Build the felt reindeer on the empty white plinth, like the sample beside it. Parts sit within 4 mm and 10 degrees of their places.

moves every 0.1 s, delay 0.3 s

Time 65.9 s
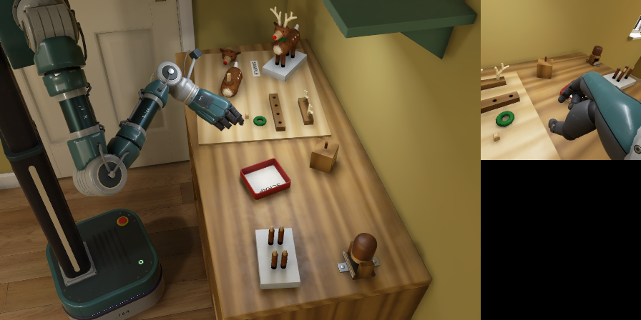C547 R490730515546585523575476439020t516522624i515572625m506543574r490540566l478539559e418716447

R491491557494487503500e521508545
R490491557493488503500e519505547
R490492557493488502500e517503547
R490493556494489501500e515500546
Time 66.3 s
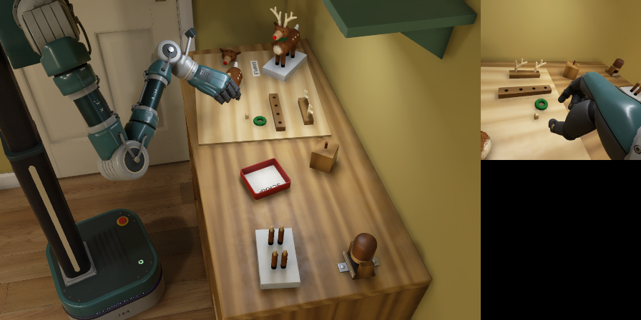C547 R487727538539590522586474456020t516522624i515572625m506543574r490540566l478539559e427721466

R491496550495491501500e511499541
R493498543496493500500e507498535
R495504532498494500500e504499524
R498508522499496500500e501500513
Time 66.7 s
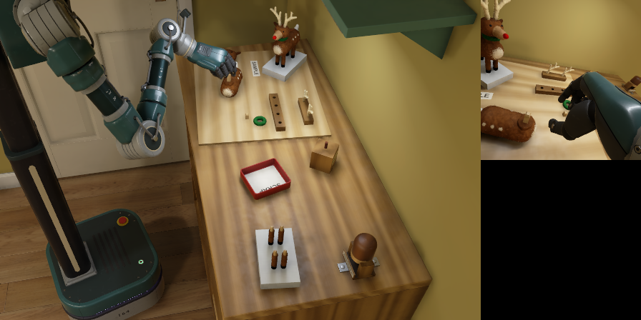C547 R483725560533592519592472472020t516522624i515572625m506543574r490540566l478539559e433721485

R499507510
R499502504500499500500
hold
hold
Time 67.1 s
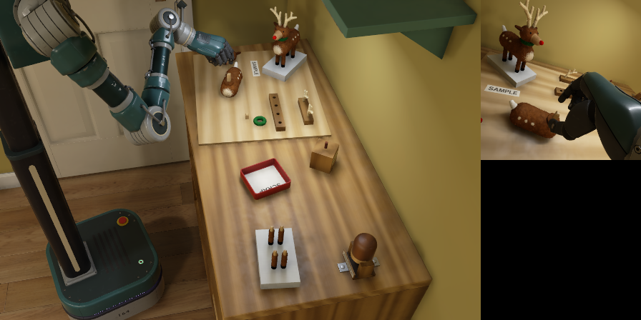C547 R482727572532593517594472480020t516522624i515572625m506543574r490540566l478539559e434721492

hold
hold
hold
R498500499
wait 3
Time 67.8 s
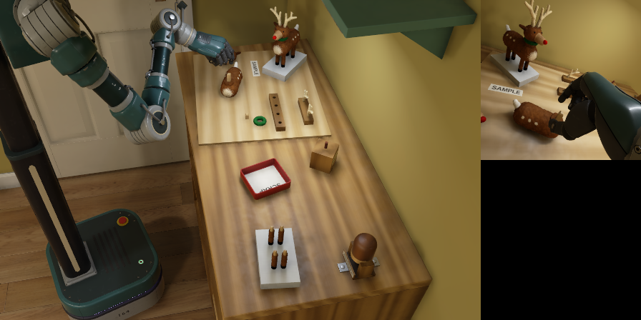C547 R482727572531593518594472480020t516522624i515572625m506543574r490540566l478539559e433721492

hold
Rt499496501i500505501m500500504r500500501
Rt499486502i500515502m499502519r499499514l501499504
Rt500475501i501526501m498522542r498510540l501501526
Rt500472498i505526498m498555545r495544553l497524546
Rt500479497i505517497m499553530r498567539l492559539
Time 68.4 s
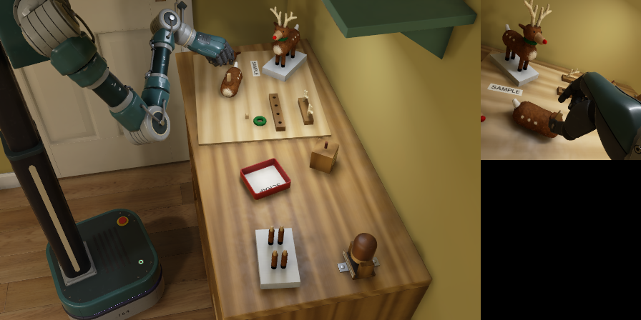C547 R482727572531593518594472480024t515520625i515575626m506543577r490540566l478539560e433721492

Ri504508498m500536508r499550516l492562516
Rt500496499m500518500r501525500l496537498
Rr501509498l500513495
Rl501506497
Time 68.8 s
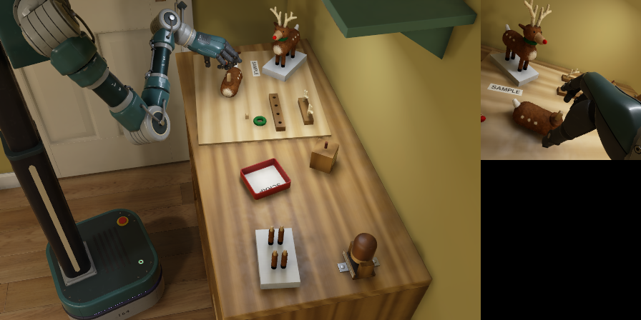C547 R482727572531593518594472480094t515490624i520603625m504594626r487591624l473578610e433721492

R499501501t500505501i500497501m500497499r500499499l501502499
R502510502t500504501i500495501r500496500l500499501
R505520504t500506501m500496500r500495500
R507525504t500506500i500495500m500495500r500495500l500497502
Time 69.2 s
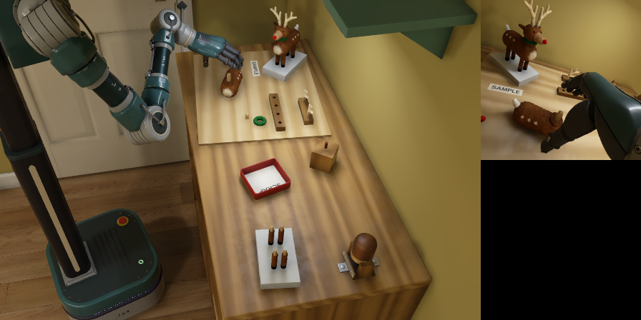C547 R482727572531593518594472480096t515488623i521605624m504606626r488606622l472603603e433721492

R506524504500500499500t500506500i501495500m500494500r500495500l500496502
R505522503t500505500i501495500r500495500l500496502
R505520503t500506500i500495500m500495500r500495500e500500498
R505517503t500506500i500495500m500495500r500495500l500497502
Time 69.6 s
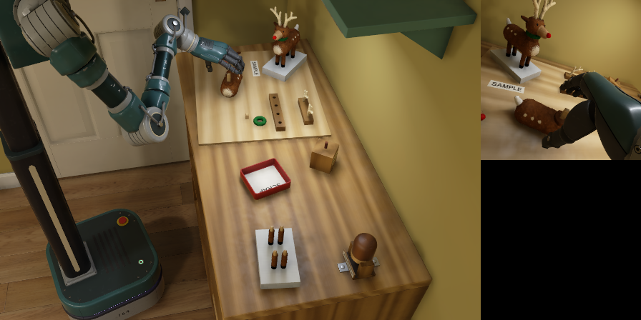C547 R485735573531593518594472480087t515496624i520598625m504599625r488599622l472599605e432722491

R504515503t500506500i500495500m500495500r500495500l500496502
R502513503t500505500i500495500m500495500r500495500
R502511502t500505500i500495500m500495500r500495500l500495502
R502508502t500505500i500495500m500495500r500495500l500492501
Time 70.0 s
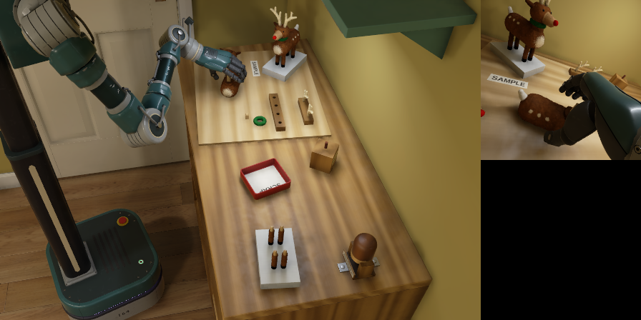C547 R487743574532593518594471480074t515503624i521592625m504593625r488593622l472594607e431722491

R501505501t500505500i500495500m500495500r500495500
R500502501t500504500i500495500m500495500r500495500l500496500
Rt500504500i500495500m500495500r500495500l500496500
Rt500504500i500495500m500495500r500495500l500495500
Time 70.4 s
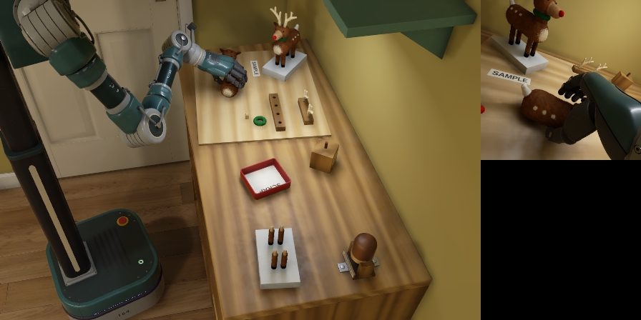C547 R488747575532593518594472480062t515509624i521585625m504587625r488587621l472586610e431723491

Rt500504500i500495500m500495500r500495500
Rt500504500i500495500m500495500r500495500l500495500
Rt500499500i500499500m499500500r500495500
Rt500505500i500499500r499500500
